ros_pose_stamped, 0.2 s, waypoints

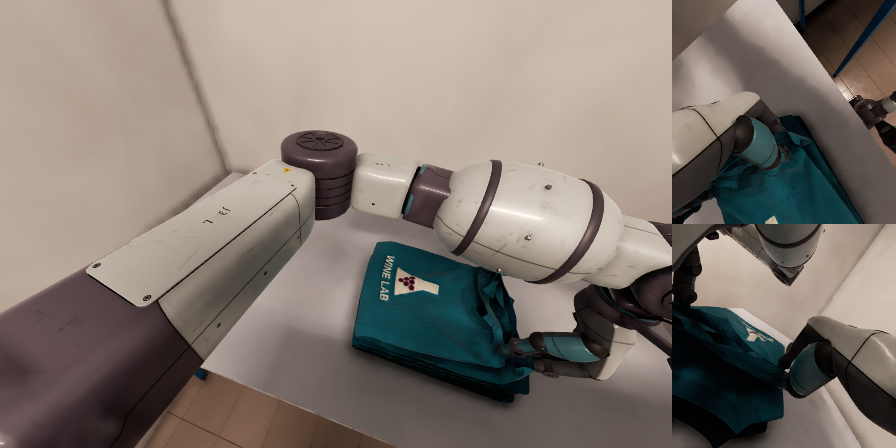R 613 -317 109, 9 55 -83, 12 82 56, 0, tips 21 43 153, 31 64 155, 4 57 153. L 413 -285 109, 10 64 -77, 13 75 64, 2, tips 20 -50 152, 28 -71 154, 7 -72 154. Base. Head 9 43. Camera 229 12 559, 72 11 -68, 15 -99 0
right_pose: {position: {x: 0.6127, y: -0.3169, z: 0.1094}, orientation: {x: 0.072, y: 0.954, z: 0.291, w: 0.025}}
right_gripper: {position: 0.0000}
right_thumb: {thumb_x: 0.0211, thumb_y: 0.0429, thumb_z: 0.1528}
right_index: {index_x: 0.0307, index_y: 0.0637, index_z: 0.1553}
right_middle: {middle_x: 0.0042, middle_y: 0.0572, middle_z: 0.1532}
left_pose: {position: {x: 0.4134, y: -0.2855, z: 0.1088}, orientation: {x: 0.078, y: 0.936, z: 0.342, w: 0.022}}
left_gripper: {position: 0.0016}
left_thumb: {thumb_x: 0.0203, thumb_y: -0.0499, thumb_z: 0.1523}
left_index: {index_x: 0.0284, index_y: -0.0713, index_z: 0.1540}
left_middle: {middle_x: 0.0066, middle_y: -0.0725, middle_z: 0.1537}
base: {forward: 0.0000, left: 0.0000, turn_left: 0.000}
head: {pan: 0.149, tilt: 0.751}

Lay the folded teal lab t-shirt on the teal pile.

right_pose: {position: {x: 0.6111, y: -0.3268, z: 0.0971}, orientation: {x: 0.073, y: 0.955, z: 0.287, w: 0.020}}
right_thumb: {thumb_x: 0.0251, thumb_y: 0.0772, thumb_z: 0.1389}
right_index: {index_x: 0.0280, index_y: 0.0382, index_z: 0.1434}
right_middle: {middle_x: 0.0068, middle_y: 0.0498, middle_z: 0.1483}
left_pose: {position: {x: 0.4111, y: -0.2945, z: 0.0965}, orientation: {x: 0.075, y: 0.938, z: 0.338, w: 0.021}}
left_gripper: {position: 0.0000}
left_thumb: {thumb_x: 0.0257, thumb_y: -0.0804, thumb_z: 0.1376}
left_index: {index_x: 0.0288, index_y: -0.0499, index_z: 0.1450}
left_middle: {middle_x: 0.0063, middle_y: -0.0637, middle_z: 0.1497}
head: {pan: 0.148, tilt: 0.751}
